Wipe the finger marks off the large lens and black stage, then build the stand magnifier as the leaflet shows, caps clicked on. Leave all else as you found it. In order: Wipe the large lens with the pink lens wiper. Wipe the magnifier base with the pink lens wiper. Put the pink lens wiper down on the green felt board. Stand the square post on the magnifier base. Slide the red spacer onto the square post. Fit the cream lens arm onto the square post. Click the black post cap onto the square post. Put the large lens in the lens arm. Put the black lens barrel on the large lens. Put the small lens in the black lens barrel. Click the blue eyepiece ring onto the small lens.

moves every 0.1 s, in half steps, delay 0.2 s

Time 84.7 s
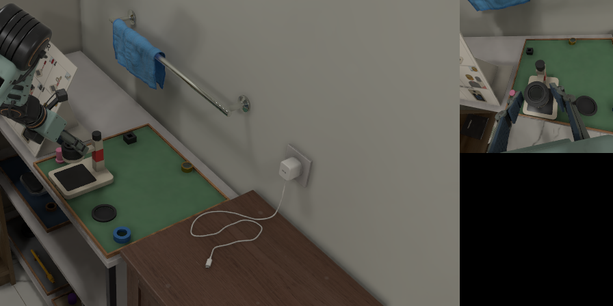C538 R418761586532580551586499448069e419638499

R557462517500510500496e491488481
R579484524498512501500e514508498
R592500529498516501494
R599510531500518500500
R598510531500518500497
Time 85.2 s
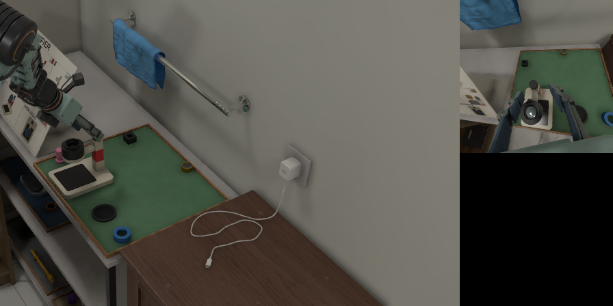C538 R431751590535580548581500442063e415633494

R598508531500516500500
R598508531500516500500
R597508529500518500500e541544520
R598508531500518500495e542548521
R600510530500518500500e539552524
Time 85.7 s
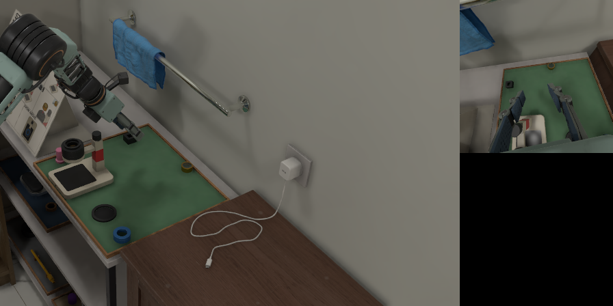C538 R458754598541581541571500429059e425643499

R598514531502518499500
R593528531502516499500
R586542529502514499496
R573562524502512499500
R555576518502510499500
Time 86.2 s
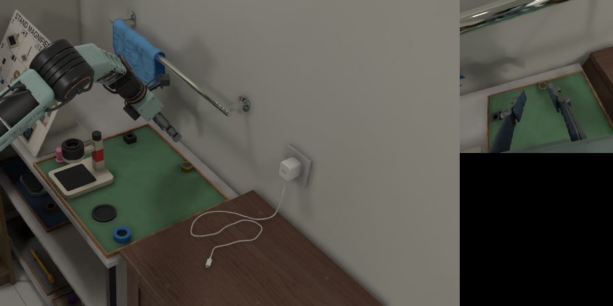C538 R485759606547582534558500419053e436658507

R536586514502508499500
R521584509
R507562505
R501540502
R499518498
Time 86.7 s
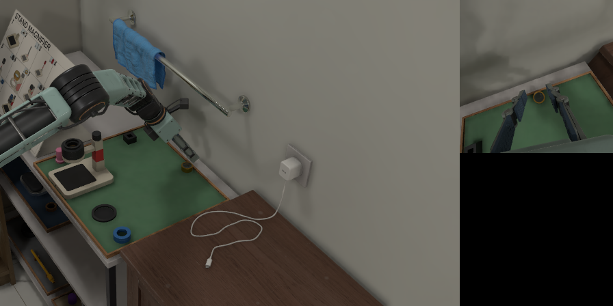C538 R496779610549582531553500415050e441676516

R499506498500500500500
R498500501
hold
R498500501
hold
